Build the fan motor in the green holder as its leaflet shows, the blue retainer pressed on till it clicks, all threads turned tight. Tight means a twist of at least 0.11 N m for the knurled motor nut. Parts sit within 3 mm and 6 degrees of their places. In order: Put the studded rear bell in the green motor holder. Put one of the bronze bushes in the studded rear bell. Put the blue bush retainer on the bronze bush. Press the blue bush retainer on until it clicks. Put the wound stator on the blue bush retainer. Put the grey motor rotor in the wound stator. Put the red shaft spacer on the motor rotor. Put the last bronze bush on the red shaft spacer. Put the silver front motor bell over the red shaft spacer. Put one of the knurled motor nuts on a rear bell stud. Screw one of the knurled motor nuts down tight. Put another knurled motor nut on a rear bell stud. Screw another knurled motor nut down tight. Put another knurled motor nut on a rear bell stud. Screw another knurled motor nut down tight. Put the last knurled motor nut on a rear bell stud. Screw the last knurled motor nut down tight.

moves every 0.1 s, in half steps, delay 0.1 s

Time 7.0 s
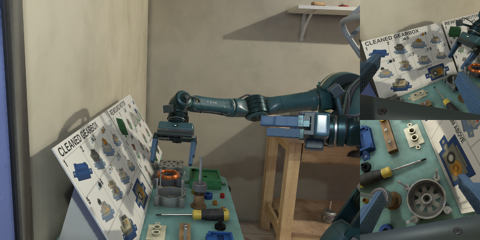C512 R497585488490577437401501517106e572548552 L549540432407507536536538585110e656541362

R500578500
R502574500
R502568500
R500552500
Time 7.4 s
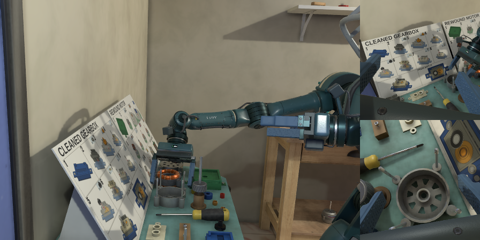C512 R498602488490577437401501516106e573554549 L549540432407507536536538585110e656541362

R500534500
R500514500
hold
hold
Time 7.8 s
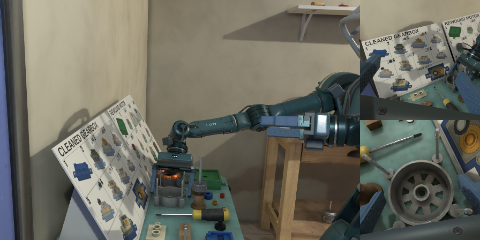C512 R498608488490577437401501516106e574556546 L549540432407507536536538585110e656541362

hold
hold
R498500502
hold
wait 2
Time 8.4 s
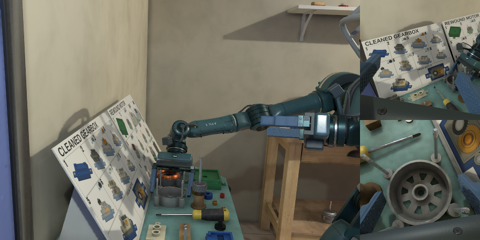C512 R497608488490577437401501517106e574555545 L549540432407507536536538585110e656541362

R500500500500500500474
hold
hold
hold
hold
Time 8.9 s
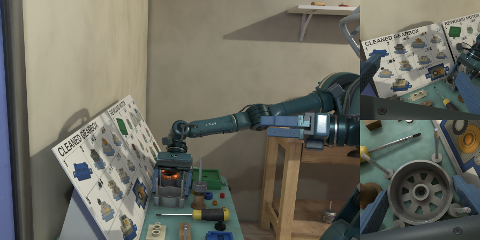C512 R497608488490577437401501516090e574555545 L549540432407507536536538585110e656541362

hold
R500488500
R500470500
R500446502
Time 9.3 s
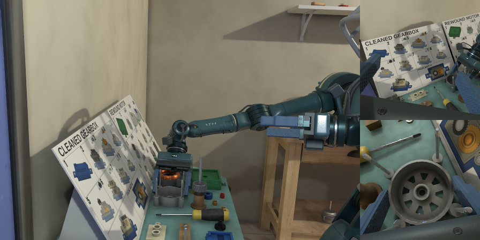C512 R497607488490577437401501516089e574555546 L549540432407507536536538585110e656541362

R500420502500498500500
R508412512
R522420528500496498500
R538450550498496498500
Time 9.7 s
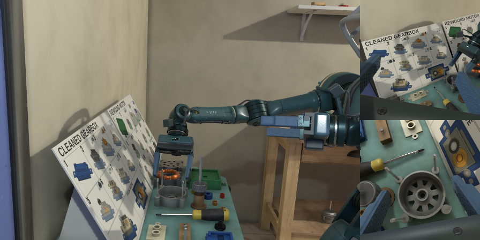C512 R498592489490577437401500516090e573552553 L549540432407507536536538585110e656541362

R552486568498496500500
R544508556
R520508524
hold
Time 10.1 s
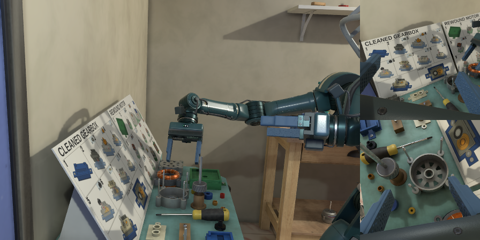C512 R507586501491577437401500514080e576557572 L549540432407507536536538585110e656541362

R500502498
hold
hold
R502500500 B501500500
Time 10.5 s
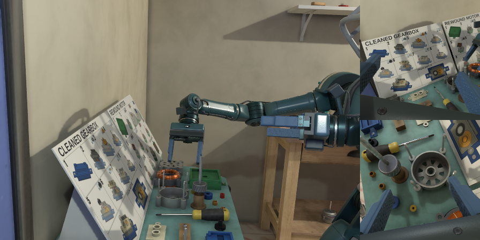C512 R507587501492577437401501514080e577557573 L549540432407507536536538585110e656541362

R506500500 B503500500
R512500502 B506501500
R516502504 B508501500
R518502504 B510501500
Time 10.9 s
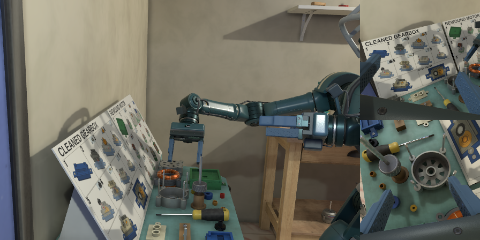C512 R508587501492577437401501514080e576558574 L548540432407507536536538585110e654541361

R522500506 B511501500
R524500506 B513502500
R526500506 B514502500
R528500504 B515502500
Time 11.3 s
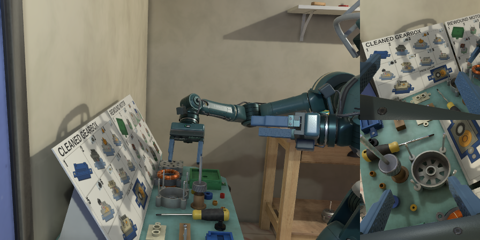C512 R508587502492577437401500514080e573559578 L543540431407507536536538585110e650541360

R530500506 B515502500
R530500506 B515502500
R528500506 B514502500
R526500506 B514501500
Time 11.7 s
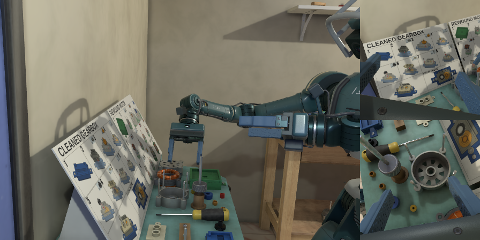C512 R507587501492577437401501514080e570561582 L536540429407507536536538585110e643541359

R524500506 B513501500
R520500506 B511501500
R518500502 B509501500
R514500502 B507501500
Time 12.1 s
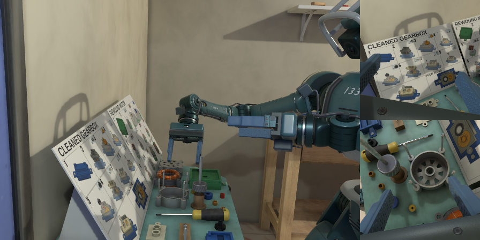C512 R507587501492577436401501514080e567562585 L531540428407507536536538585110e638541358

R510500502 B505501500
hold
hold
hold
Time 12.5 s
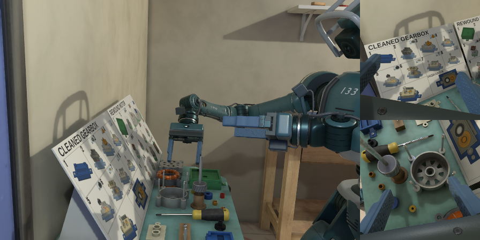C512 R507587501492577436401501514080e566563586 L528540428407507536536538585110e635541357

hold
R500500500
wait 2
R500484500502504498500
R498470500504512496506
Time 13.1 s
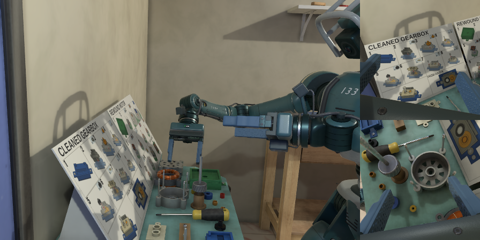C512 R507587501492577436401501514080e566563586 L529540428407507536536538585110e635541357

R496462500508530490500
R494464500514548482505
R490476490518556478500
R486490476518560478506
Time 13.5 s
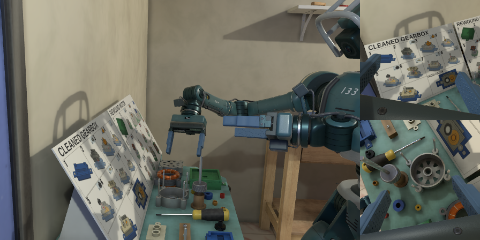C512 R507580501486580442405505530090e563557585 L529540428407507536536538585110e635541357

R482502468518560478500
R480510464518560478505
R480512462518560478500
R484514462520560478504
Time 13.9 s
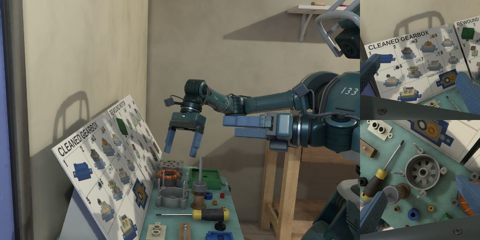C512 R503579495478591465433512573102e556552573 L529540428407507536536538585110e635541357

R488520470520560480500
R490524478518560480500
R494528486516556480500
R498530492514548484500
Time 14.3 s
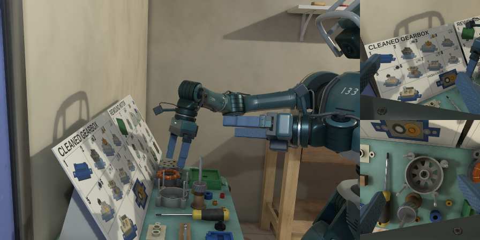C512 R500583489482598488475507596106e552547555 L529540428407507536536538585110e635541357

R500526498510534488500
R502518502506522492500
R502510502504512496500
hold
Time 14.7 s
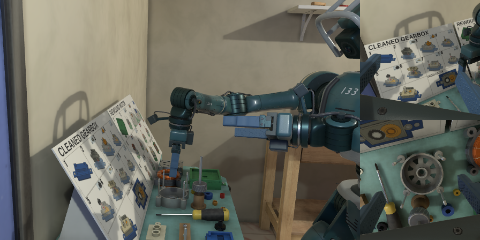C512 R499588488490600500503500600106e551546546 L529540428407507536536538585110e635541357

hold
hold
R498518500
R498538500
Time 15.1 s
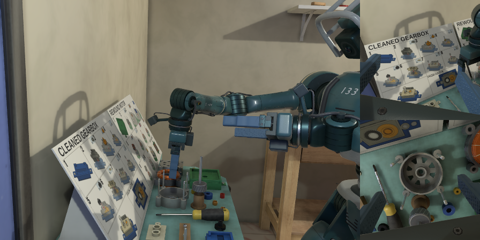C512 R499589488491600501505499600106e551546545 L529540428407507536536538585110e635541357

R500556500
R500562500
R500562502
R500554500
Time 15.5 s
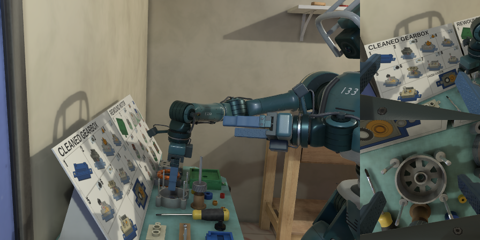C512 R499600488491600501504499600106e552551545 L529540428407507536536538585110e635541357

R500540500
R500526500
R500512500
hold
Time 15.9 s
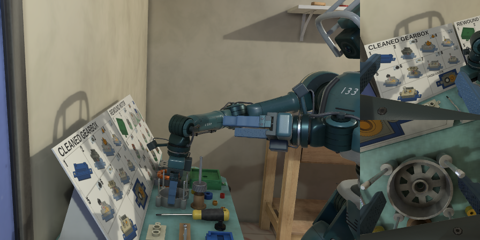C512 R499609488491600501504500600106e553555545 L529540428407507536536538585110e635541357

hold
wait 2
R500500498
hold
hold
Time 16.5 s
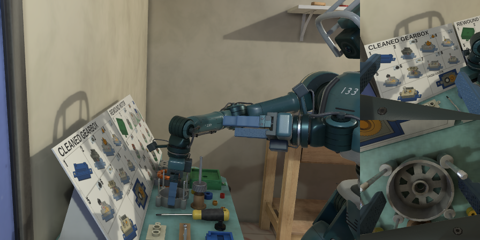C512 R499609488491600501504500600106e553556545 L529540428407507536536538585110e635541357

hold
R500500500500500500474
hold
hold
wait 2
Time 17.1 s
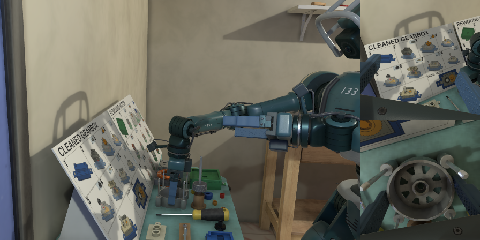C512 R499609488491600501504500600090e553556545 L529540428407507536536538585110e635541357

hold
R500490500
R500470500
R500442500500498500500
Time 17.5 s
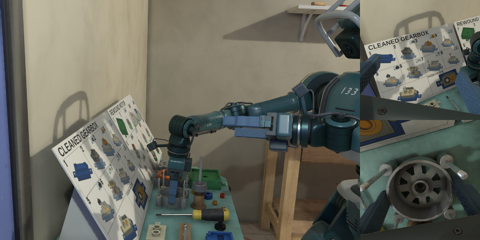C512 R499608488491600501504500600089e553555545 L528540428407507536536538585110e635541357

R500416500500496500500e492468502
R510408512500496500500
R524418532500494500500
R538446556500494500500
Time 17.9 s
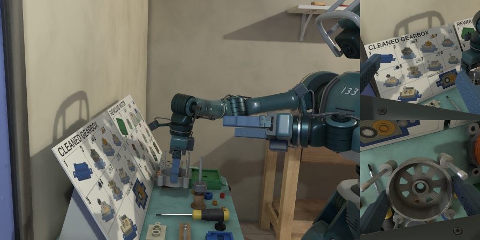C512 R501591489490600500502500600089e552549547 L529540428407507536536538585110e635541357

R550482574500496500500
R559508584500496498500e523516606
R561518586500496498500e529506606
R561520586502496498500
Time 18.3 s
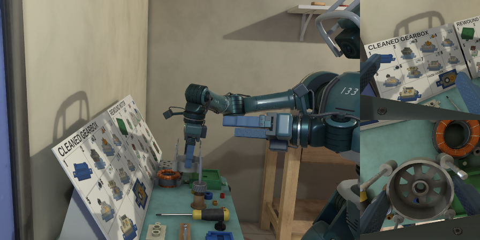C512 R511587506490599500498500600089e554550566 L528540428407507536536538585110e635541357

R561520586502496498500
R557524578500494498500
R548532566
R534538546500496498500
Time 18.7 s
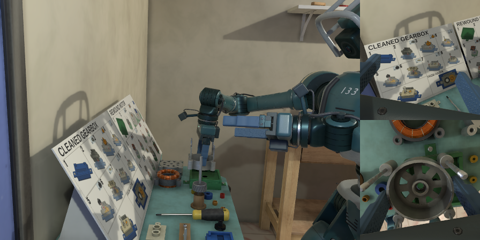C512 R524592523490600500494500600089e563552587 L529540428407507536536538585110e635541357

R516538522
R506528508
hold
hold
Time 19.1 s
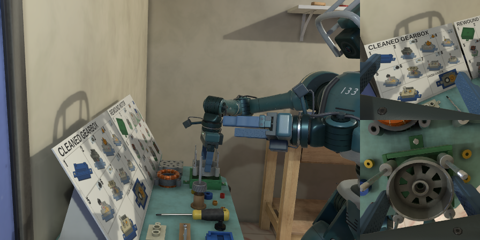C512 R527599528491600499493500600089e568555594 L528540428407507536536538585110e635541357

hold
R500502500
R500506500
R500510500
R500512500
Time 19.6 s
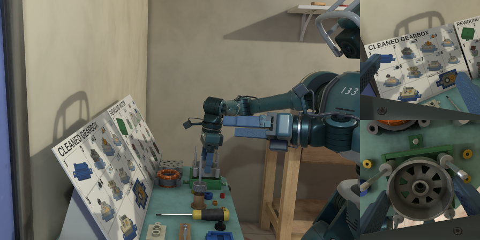C512 R527600528491600499493500600089e568555594 L529540428407507536536538585110e635541357

R500512500
R500510500
R500510500
R500508500
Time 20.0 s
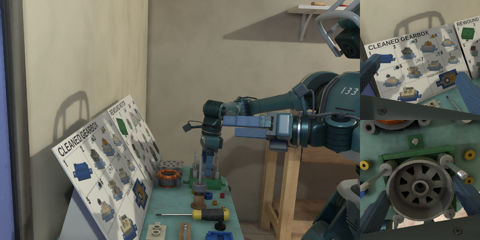C512 R527603528491600499493500600089e569556594 L529540428407507536536538585110e635541357

R500504500
hold
hold
R500502500500500500510
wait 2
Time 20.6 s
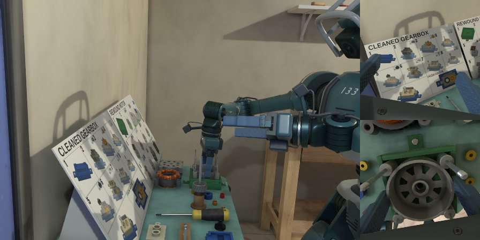C512 R527603528491600500493500600092e569557594 L529540428407507536536538585110e635541357

hold
hold
hold
R500478500500498502500
R500454496500494502493
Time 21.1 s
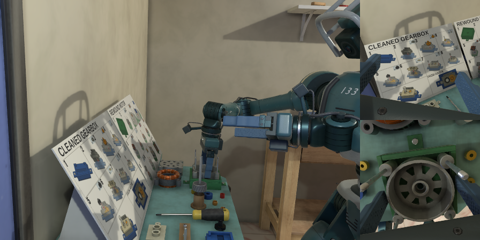C512 R527603528491600500493500600099e569557593 L529540428407507536536538585110e635541357

R502440476498484506500
R506446452498474508480
R511474422498472508500
R515508402498474508478
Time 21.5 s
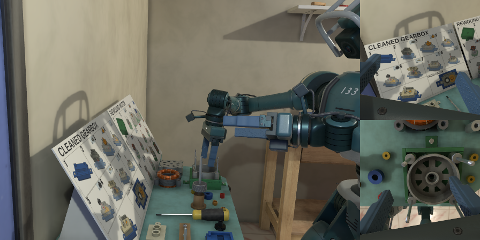C512 R528592521486599497479500598079e566553591 L529540428407507536536538585110e635541357

R517524392498476508500
R517526392496476508479
R517524392496476508500
R517524392498476508481
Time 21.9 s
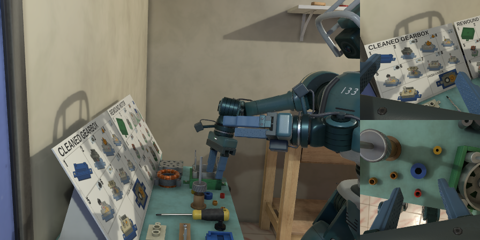C512 R532596497482598492461500592048e559556576 L529540428407507536536538585110e635541357

R517524398498476506500
R515524412496478506495
R510528444496484506500
R504530474498488504500
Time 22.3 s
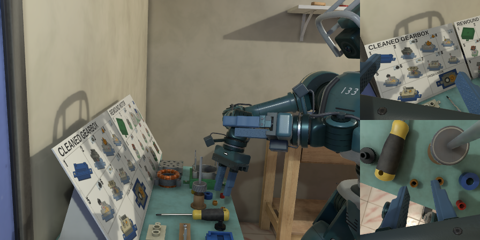C512 R536602477479597487446499584033e555559559 L529540428407507536536538585110e635541357

R502520492
hold
hold
hold
R500518500
